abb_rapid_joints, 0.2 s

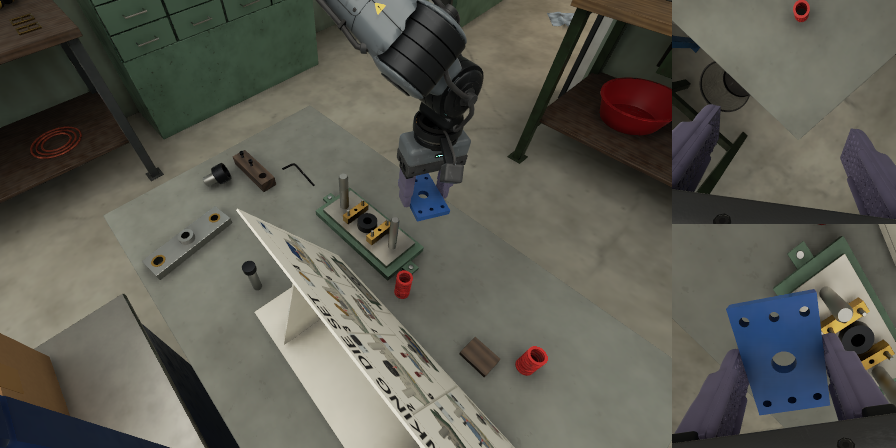R joints 21 69 -74 123 -54 -43 -73, 203 -303 147, 0 0 -100, 32 -95 0, 58. L joints 94 11 -115 98 -58 -3 -107, 452 -9 308, 9 -14 -99, -97 20 -11, 94. Torso joints 670. Base. Camera 643 -398 627, -60 -9 -79, -8 100 -5
T_ROB_R: MoveAbsJ [21.3,69.2,-74.0,123.1,-53.6,-42.8,-73.1], vmax, fine, tool0;
T_ROB_R: g_MoveTo 57.9;
T_ROB_L: MoveAbsJ [94.4,11.4,-114.5,97.5,-57.8,-3.0,-106.5], vmax, fine, tool0;
T_ROB_L: g_MoveTo 94.0;
Set_torso [670.0];
Set_base [0.0,0.0,0.0];

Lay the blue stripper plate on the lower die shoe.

T_ROB_R: MoveAbsJ [17.3,77.5,-77.0,124.7,-41.1,-40.5,-96.9], vmax, fine, tool0;
T_ROB_R: g_MoveTo 47.7;
T_ROB_L: MoveAbsJ [94.4,11.4,-114.6,97.5,-57.9,-3.0,-106.6], vmax, fine, tool0;
Set_base [0.0,0.1,0.0];
